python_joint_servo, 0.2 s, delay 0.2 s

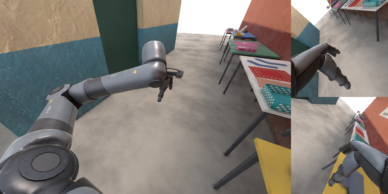R joints 16 86 11 122 -101 84 -144, 466 -267 503, 0 0 -100, 100 0 0, 96, tips 17 -13 122, 29 106 123, 6 107 125, -18 107 121. L joints 54 67 -33 129 61 -94 64, 547 167 509, 0 0 -100, -100 0 0, 96, tips 17 13 122, 29 -106 123, 6 -107 125, -18 -107 121. Torso joints 649. Base. Head 29 37. Camera 129 42 807, 70 38 -60, 48 -88 0
right.servo_j([0.276, 1.494, 0.191, 2.133, -1.768, 1.471, -2.517])
right.gripper.move(0.096)
right.move_thumb(0.017, -0.013, 0.122)
right.move_index(0.029, 0.106, 0.123)
right.move_middle(0.006, 0.107, 0.125)
right.move_ring(-0.018, 0.107, 0.121)
left.servo_j([0.944, 1.166, -0.582, 2.254, 1.057, -1.642, 1.108])
left.gripper.move(0.096)
left.move_thumb(0.017, 0.013, 0.122)
left.move_index(0.029, -0.106, 0.123)
left.move_middle(0.006, -0.107, 0.125)
left.move_ring(-0.018, -0.107, 0.121)
torso.move(0.649)
base.move(0.000, 0.000, 0.000)
head.move(0.499, 0.648)

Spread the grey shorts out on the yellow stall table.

right.servo_j([0.276, 1.492, 0.189, 2.129, -1.769, 1.468, -2.520])
left.servo_j([0.947, 1.162, -0.587, 2.249, 1.054, -1.643, 1.108])
base.move(0.003, 0.000, -0.018)
